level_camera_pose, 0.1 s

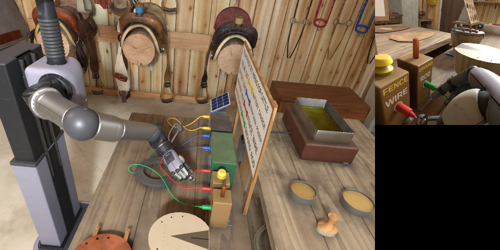R 60 646 680, 71 70 -2, 10 -12 -99, 16, tips 13 19 105, 13 60 105, 5 36 62, -9 34 56. Base. Camera 759, 4 54 84, 100 -7 0
R515662420571570498510488401016t500500500i500500500m500500500r500500500 B500500500

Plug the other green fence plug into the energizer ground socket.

R510662432563578501524481405016i499500501m500500499
